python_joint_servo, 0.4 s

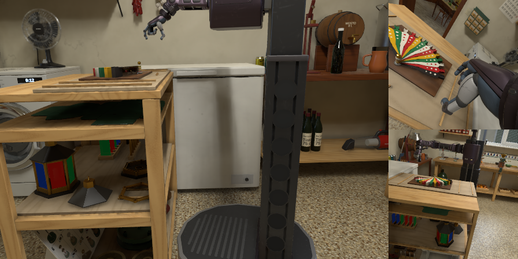R joints 97 81 -95 81 108 -55 -18, 504 -434 1011, 3 11 -99, 96 27 5, 42, tips 13 2 98, 12 77 99, 5 37 62, -9 34 55, -18 33 50. Torso joints 654. Base. Camera -64 953 944, 25 -93 -27, -97 -25 -2
arm.servo_j([1.695, 1.407, -1.657, 1.421, 1.878, -0.960, -0.317])
arm.gripper.move(0.042)
arm.move_thumb(0.013, 0.002, 0.098)
arm.move_index(0.012, 0.077, 0.099)
arm.move_middle(0.005, 0.037, 0.062)
arm.move_ring(-0.009, 0.034, 0.055)
arm.move_little(-0.018, 0.033, 0.050)
torso.move(0.654)
base.move(0.000, 0.000, 0.000)

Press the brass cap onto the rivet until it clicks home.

arm.servo_j([1.686, 1.404, -1.646, 1.365, 1.903, -0.980, -0.376])
arm.move_index(0.012, 0.077, 0.100)
arm.move_little(-0.018, 0.032, 0.049)
